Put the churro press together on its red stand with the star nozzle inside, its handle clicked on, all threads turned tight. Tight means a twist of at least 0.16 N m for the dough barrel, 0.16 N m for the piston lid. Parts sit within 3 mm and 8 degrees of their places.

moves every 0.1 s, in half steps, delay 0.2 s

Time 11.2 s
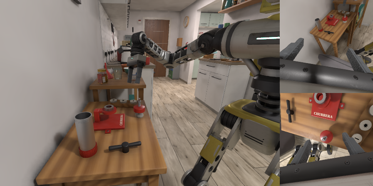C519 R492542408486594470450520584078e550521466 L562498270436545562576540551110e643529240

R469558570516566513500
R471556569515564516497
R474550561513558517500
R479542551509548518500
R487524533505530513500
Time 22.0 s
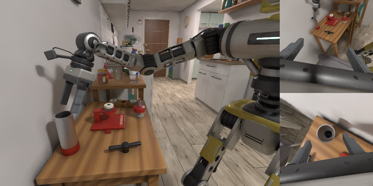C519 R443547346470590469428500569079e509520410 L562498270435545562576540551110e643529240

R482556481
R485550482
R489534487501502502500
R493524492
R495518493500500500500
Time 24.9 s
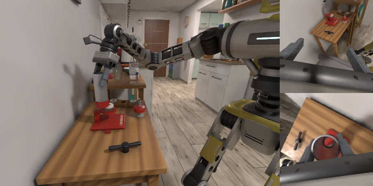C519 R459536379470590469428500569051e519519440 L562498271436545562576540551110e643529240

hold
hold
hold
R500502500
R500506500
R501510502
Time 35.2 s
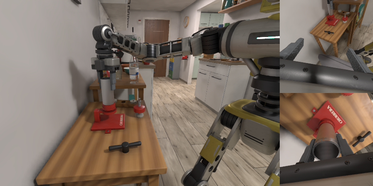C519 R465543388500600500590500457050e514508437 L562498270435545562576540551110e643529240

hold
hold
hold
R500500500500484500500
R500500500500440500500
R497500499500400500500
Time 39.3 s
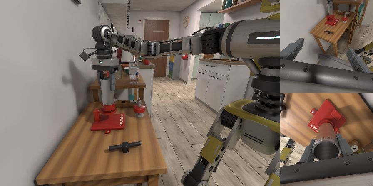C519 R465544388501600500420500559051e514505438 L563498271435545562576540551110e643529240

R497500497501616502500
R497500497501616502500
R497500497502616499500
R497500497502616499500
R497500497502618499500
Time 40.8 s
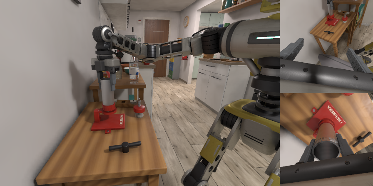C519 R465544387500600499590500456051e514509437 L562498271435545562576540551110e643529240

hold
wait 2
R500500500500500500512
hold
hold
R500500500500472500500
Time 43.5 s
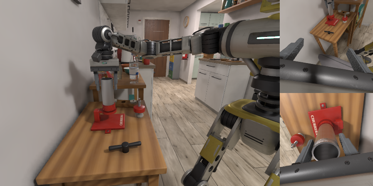C519 R465544387499600500404499474063e514504438 L562498270436545562576540551110e643529240

R500500500500420500482
R500500500500450500500
hold
R497500497500496500500
R497500497500500500494
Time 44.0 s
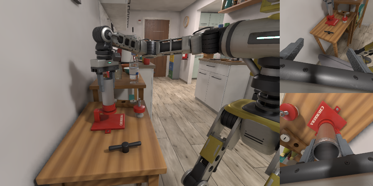C519 R465544388500600500446500416050e514504439 L563498271436545562576540551110e643529240

R497500499500530500500
R497500499500574500500
R497500499500604500500
R497500497500616500500
R497500497500618500500
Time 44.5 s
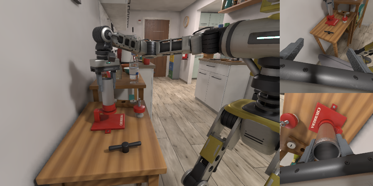C519 R465545387500600500421500438050e514504438 L563498271435545562576540551110e643529240

R497500497500616500500
R497500499500616500500
R497500499500616500500
R497500499500616500500
R497500497500618500500
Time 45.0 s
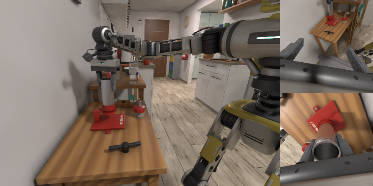C519 R465545387500600500404500528050e514505438 L563498271435545562576540551110e643529240

R497500497500618500500
R497500499500616500500
R497500499500616500500e500498500
R499500496500618500500
R499500496500618500500
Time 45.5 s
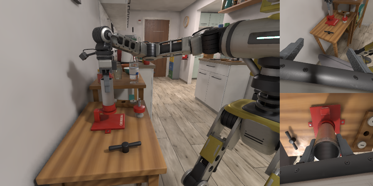C519 R465545387500600500486500599050e514507438 L563498270435545562576540551110e643529240

R497500497500616500500
R497500499500616500500
R497500499500616500500
R499500496500616500500
R499500496500616500500
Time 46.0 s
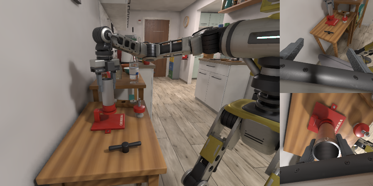C519 R465545387500600500579500561050e514507437 L563498270435545562576540551110e643529240

R499500496500616500500
R497500497500616500500
R497500497500588500500
R499500498500544500500
hold
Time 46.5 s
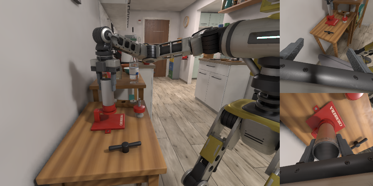C519 R465545387500600500593500464050e514509437 L563498271435545562576540551110e643529240

hold
R497500497500502500513
hold
hold
hold
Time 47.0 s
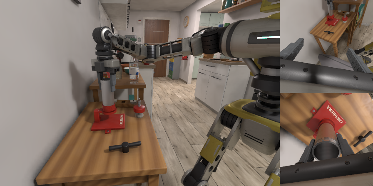C519 R465545387500600499589500454063e514510437 L563498271435545562576540551110e643529240

hold
R502500499500470500500
R502500499500422500500
R501500502500390500500
R499500503500382500500
R500500500500380500500
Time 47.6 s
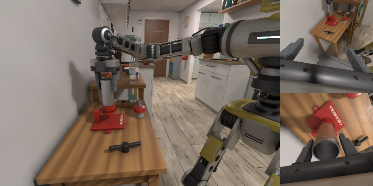C519 R465545387500600500598500479063e514509437 L562498270436545562576540551110e643529240

R500500500500380500500
R500500500500380500500
R500500500500382500500
R500500500500382500500
R500500500500380500500
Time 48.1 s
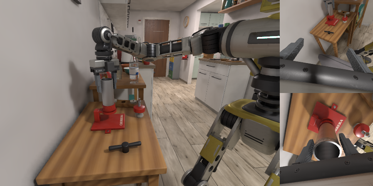C519 R465545387500600500563500577063e514507437 L562498270436545562576540551110e643529240

R500502500500380500500
R500500500500380500500
R500500500500380500500
R500500500500380500500
R500500500500380500500
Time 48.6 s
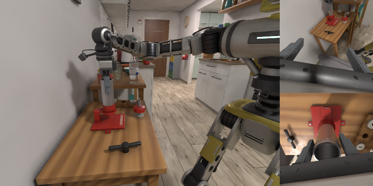C519 R465545387500600500471500596063e514506437 L562498270436545562576540551110e643529240

R500500500500382500500
R500500500500382500500
R500500500500380500500
R500498500500380500500
R500500500500380500500
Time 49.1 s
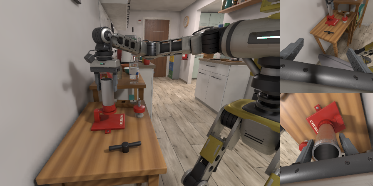C519 R465545387500600501400500506063e514505438 L562498270436545562576540551110e643529240

R500500500500396500500
R500500500500420500481
R500500500500450500500
hold
R497500497500496500500
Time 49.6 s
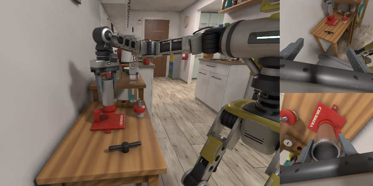C519 R465545387499600500434500425060e514504439 L562498270436545562576540551110e643529240

R497500497500500500493
R497500499500530500500
R497500499500578500500
R497500499500610500500
R497500497500620500500
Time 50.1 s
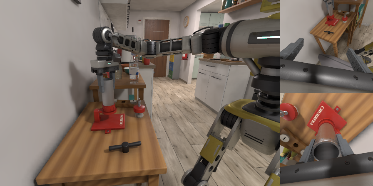C519 R465545387499600500445500417051e514504439 L563498271435545562576540551110e643529240

R497500497500622500500
R497500499500622500500
R497500499500622500500
R497500499500622500500
R497500499500622500500
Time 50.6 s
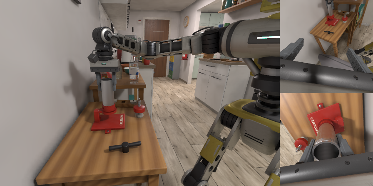C519 R465545387500600501401500512051e514505438 L563498271435545562576540551110e643529240

R497500497501622502500e500498500
R499500496501622502500
R497500499501622502500
R497502499501622502500
R497502499501622502500
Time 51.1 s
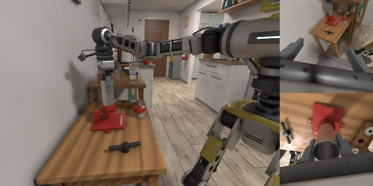C519 R465545387501600500465500594051e514506438 L562498271435545562576540551110e643529240

R499502496501622502500
R499502496501622502500
R499502496500622500500
R499502496502622499500
R499500496502612499500
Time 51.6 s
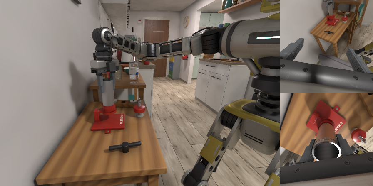C519 R465546387501600499568500574051e514507438 L562498271435545562576540551110e643529240

R499500496502596499500
R499500496502582499500
R499500496502570499500
R499500496502560499500
R499500496502550499500
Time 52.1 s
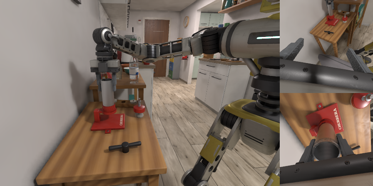C519 R465546387500600499599500489051e514509437 L563498271435545562576540551110e643529240

R499500496502536499500
hold
hold
R500500500500500500500
hold
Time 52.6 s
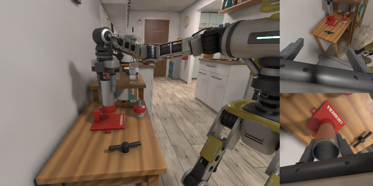C519 R465546387500600500590500456051e514510437 L562498271435545562576540551110e643529240

hold
hold
hold
R500500500500500500527
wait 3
R500492500500496500500
R500474500500488500500
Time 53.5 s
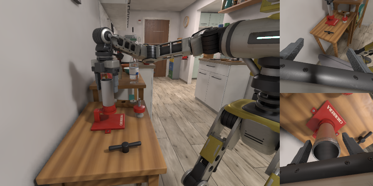C519 R465546387500600500590500456078e514510437 L562498270435545562576540551110e643529240

R500448500500472500500
R504420500500454500503e492450501
R523410508500440500504e498432516
R550422524500432500500e517436543
R578450534500428500505e535456564
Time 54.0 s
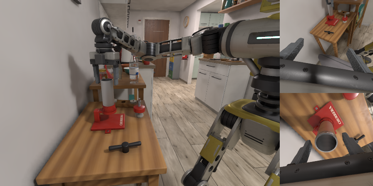C519 R465535387500600500597500475078e513504436 L562498270436545562576540551110e643529240

R596476542499428498500
R600506543499428498500
R595534541502422499500
R578560534502418499500
R552586523499420498500
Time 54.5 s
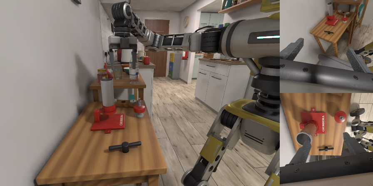C519 R485524396500600500592500539083e523495452 L562498270436545562576540551110e643529240

R531604514499426498503
R518608508499432498500
R512594504500444500500
R508570503500458500500
R505544502500472500500
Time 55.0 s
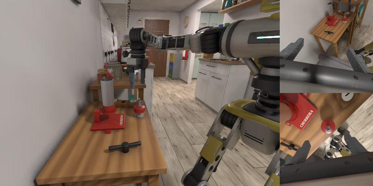C519 R499547402501600500545500589086e535495463 L562498270436545562576540551110e643529240

R501520502
hold
hold
hold
R500518500
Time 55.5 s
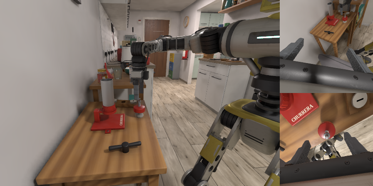C519 R500558402500600500524500597086e536496464 L562498270435545562576540551110e643529240

R500540500
R502562499
R500572500
R500564500
R500546500
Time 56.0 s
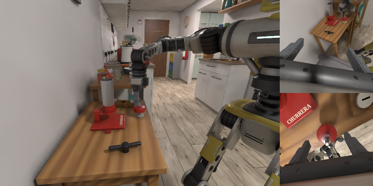C519 R500567402501600500525500597086e535498463 L562498270436545562576540551110e644529240

R501532502
R501522502
R500512500
hold
hold
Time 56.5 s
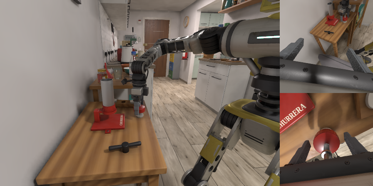C519 R500578402500600500525500597086e534501462 L562498270436545562576540551110e644529240

R500500500500500500465
hold
hold
hold
hold
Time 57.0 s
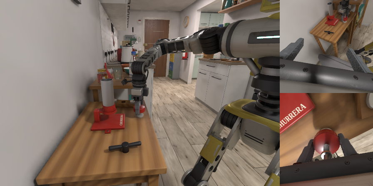C519 R500578402500600500525500597059e534501462 L562498270436545562576540551110e643529240

hold
R500480500500474500490
R500458500500444500500
R500438500500420500500
R500426500500404500500
R497422499500396500500
R494424496500394500500
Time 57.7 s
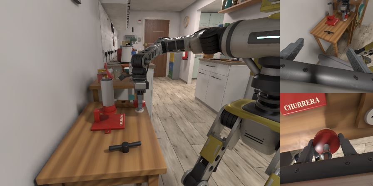C519 R500568402500600500480500598059e535499463 L562498270436545562576540551110e643529240

R488424496500396500500
R484424493500396500500
R482426492500394500500
R482426492500394500500e480494486
R482426492502394499500e478492483 Le500500500
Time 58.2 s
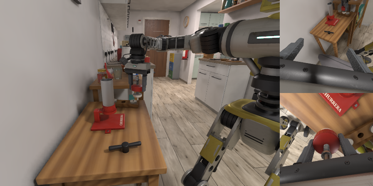C519 R497547401500600500408500539059e535496463 L562498270435545562576540551110e643529240

R482426492502396499500
R477432490500396500500
R472440487500394500500
R461456483500394500500
R453468477500394500500
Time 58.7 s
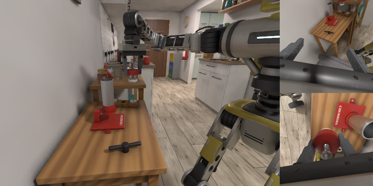C519 R492528399500600500416500446059e529495458 L562498270436545562576540551110e643529240

R441482475500394500500e459496456
R435492471500394500500e463488454
R430498469501396502500e464486452 Le501498502
R432500468501398502500e469480452 Le499500498
R441502474501410502500e475484458
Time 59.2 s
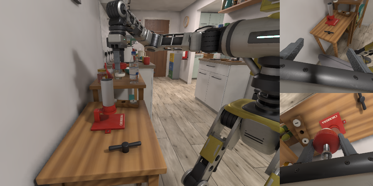C519 R477522392501600500497500400059e519494447 L562498270435545562576540551110e644529240

R452500480499430503500e479488463
R472500489500460500500
R490500497500486500500
R500498500
hold
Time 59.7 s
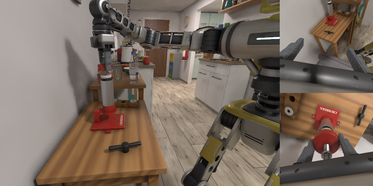C519 R465523387501600500555500417059e512491437 L562498270436545562576540551110e643529240

hold
R500504500
R503508501
R503512501
R502512499
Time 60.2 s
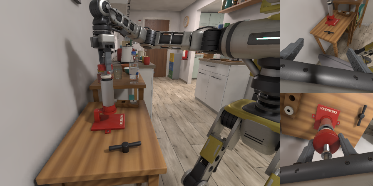C519 R465523387500600500555500417059e512491437 L562498270435545562576540551110e643529240

R500512500
R500510500
R500510500
R500510500
R500512500
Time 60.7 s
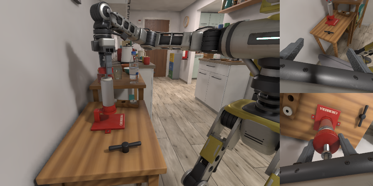C519 R465526387500600500555500417059e513492438 L562498270436545562576540551110e643529240

R500512500
R500510500
R500510500
R500510500
R500510500
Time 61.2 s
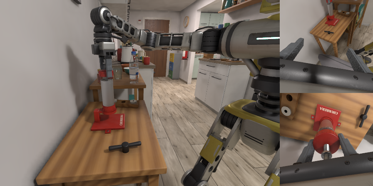C519 R465529387500600500555500417059e513493438 L562498270436545562576540551110e643529240

R500510500
R500512500
R500512500
R500510500
R500510500
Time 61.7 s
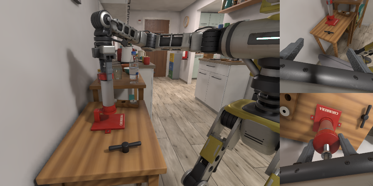C519 R465532387500600500555500417059e513494439 L562498270436545562576540551110e643529240

R500510500
R500510500
R502506499
hold
hold
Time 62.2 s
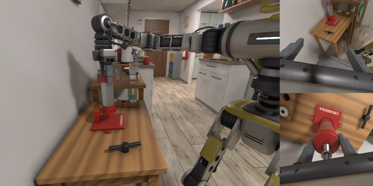C519 R465535388500600500555500417059e513495439 L562498271435545562576540551110e643529240

R501506497500548500500
R501506497500598500500
R501506497500618500500
R501506497500620500500
R501506497500620500500
R501506497500620500500
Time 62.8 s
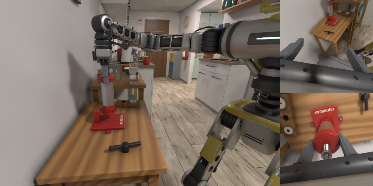C519 R465535387500600500502500400059e513496439 L563498271435545562576540551110e643529240

R501506497500620500500e497496497
R501506497500622500500
R501506497500622500500
R499506498500620500500
R499506498500620500500
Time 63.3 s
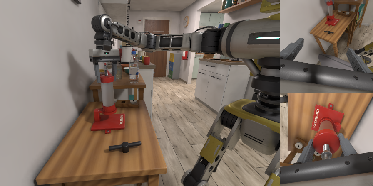C519 R465535387500600500412500453059e513495439 L563498271435545562576540551110e643529240

R499506498500620500500
R499506498500622500500
R499506498500622500500
R499506498500620500500
R499506498500620500500e500500500
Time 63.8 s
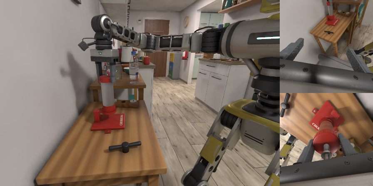C519 R465535387500600500418500557059e513496438 L563498271435545562576540551110e643529240

R499506498500622500500
R499506498500622500500
R499506498500620500500
R500506500500620500500
R500506500500622500500
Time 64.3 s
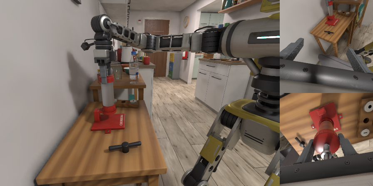C519 R465535387500600500503500600059e513497438 L563498271435545562576540551110e644529240

R500506500500622500500e501500502
R501506497500620500500
R501506497500620500500
R502506499500620500500
R502506499500614500500
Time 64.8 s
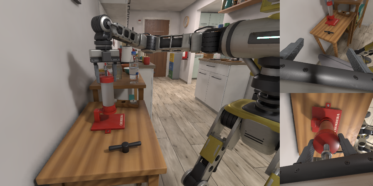C519 R465536388500600500595500532059e513497439 L563498271435545562576540551110e644529240

R502506499500572500500
R501504497500528500500
hold
hold
R500500500
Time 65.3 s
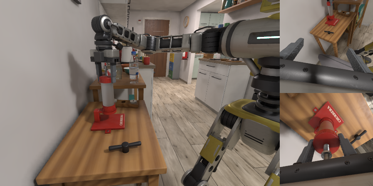C519 R465536388500600500591500458059e513498439 L562498270435545562576540551110e644529240

hold
hold
hold
R500500500500500500513
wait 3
R500500500500496500500
R500502500500462500500
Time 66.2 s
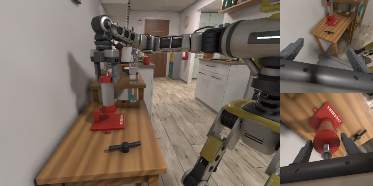C519 R465536388500600500591500458072e513498439 L562498270435545562576540551110e644529240

R499504498500416500500
R499502498500390500500
R500500500500384500500
R500498500500384500500
R500498500500384500500
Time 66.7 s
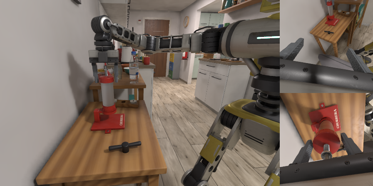C519 R465536387500600500600500507072e513498438 L562498270436545562576540551110e644529240

R500498500500384500500
R500498500500382500500
R500500500500382500500
R500500500500384500500
R500500500500384500500
